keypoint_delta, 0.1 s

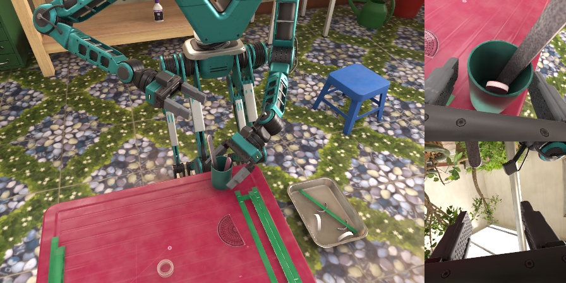R -47 528 667, 85 19 -48, 49 0 87, 66. L 26 728 603, -70 50 -51, -58 0 81, 94. Camera 1275, 0 70 71, 100 0 0

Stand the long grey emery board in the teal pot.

R493477513487499476515498524 L515487511
